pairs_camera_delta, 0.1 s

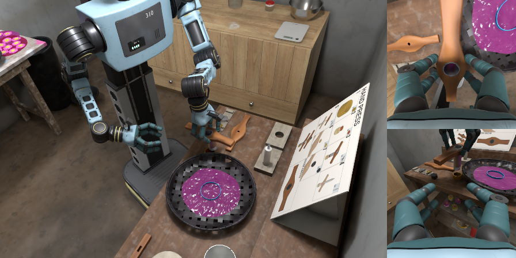R -139 38 1176, 99 12 11, -1 72 -69, 55, tips 19 -36 131, 19 35 131, -19 35 131, -19 -36 131. L 56 16 1113, 25 68 69, -61 66 -43, 44, tips 19 30 130, 19 -31 131, -19 -32 131, -19 31 131. Base. Camera 1745, -8 -69 -72

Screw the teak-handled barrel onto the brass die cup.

R: position x=+0 y=+0 z=+0 rotation rx=-0.1 ry=+0.0 rz=+0.0 grip=+1 thumb thumb_x=+0 thumb_y=+0 thumb_z=+0 index index_x=+0 index_y=+0 index_z=+0 middle middle_x=+0 middle_y=+0 middle_z=+0 ring ring_x=+0 ring_y=+0 ring_z=+0 | L: position x=-11 y=+9 z=+6 rotation rx=-0.5 ry=-1.5 rz=-1.5 grip=-15 thumb thumb_x=+0 thumb_y=-10 thumb_z=-2 index index_x=+0 index_y=+16 index_z=-4 middle middle_x=+0 middle_y=+18 middle_z=-4 ring ring_x=+0 ring_y=-17 ring_z=-4 | base forward=+0 left=+0 turn_left=+0.0
